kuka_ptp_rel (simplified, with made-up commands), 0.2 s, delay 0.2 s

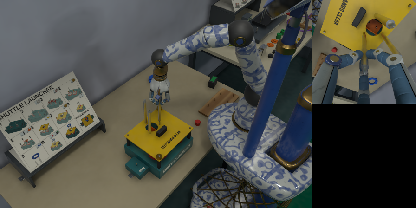R joints -66 19 -24 107 8 55 23, 361 296 1049, 2 -2 -100, 97 25 1, 8, tips 0 -11 146, 11 6 146, -12 7 146. Torso joints 586. Base. Camera -418 936 2022, 56 -44 -70, -62 -78 0

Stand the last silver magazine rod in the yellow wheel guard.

PTP_REL {A1 0.16, A2 0.41, A3 0.16, A4 0.39, A5 0.23, A6 -0.77, A7 -0.18}
GRIP(0.0)
